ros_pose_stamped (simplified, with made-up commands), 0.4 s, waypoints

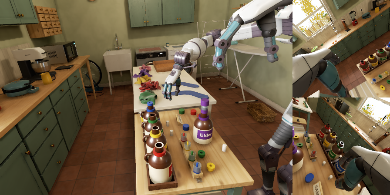R 730 -199 194, 0 0 -100, 80 60 0, 52, tips 21 22 153, 34 95 154, 9 95 155. L 650 378 550, 0 -1 -100, -100 0 0, 119, tips 22 14 152, 30 -130 154, 6 -130 154. Camera 925 804 664, -2 -91 -42, -100 6 -8
right_pose: {position: {x: 0.7304, y: -0.1987, z: 0.1945}, orientation: {x: 0.450, y: 0.893, z: -0.001, w: 0.003}}
right_gripper: {position: 0.0524}
right_thumb: {thumb_x: 0.0214, thumb_y: 0.0220, thumb_z: 0.1530}
right_index: {index_x: 0.0340, index_y: 0.0948, index_z: 0.1542}
right_middle: {middle_x: 0.0088, middle_y: 0.0948, middle_z: 0.1546}
left_pose: {position: {x: 0.6505, y: 0.3775, z: 0.5496}, orientation: {x: 0.707, y: -0.707, z: 0.002, w: 0.002}}
left_gripper: {position: 0.1190}
left_thumb: {thumb_x: 0.0215, thumb_y: 0.0137, thumb_z: 0.1519}
left_index: {index_x: 0.0299, index_y: -0.1297, index_z: 0.1536}
left_middle: {middle_x: 0.0058, middle_y: -0.1302, middle_z: 0.1545}

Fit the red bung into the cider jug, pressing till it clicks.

right_pose: {position: {x: 0.6010, y: -0.2230, z: 0.1178}, orientation: {x: 0.481, y: 0.876, z: -0.001, w: -0.002}}
right_gripper: {position: 0.0522}
right_thumb: {thumb_x: 0.0216, thumb_y: 0.0217, thumb_z: 0.1530}
right_index: {index_x: 0.0340, index_y: 0.0949, index_z: 0.1542}
right_middle: {middle_x: 0.0088, middle_y: 0.0949, middle_z: 0.1546}
left_pose: {position: {x: 0.6505, y: 0.3777, z: 0.5501}, orientation: {x: 0.707, y: -0.707, z: 0.002, w: 0.001}}
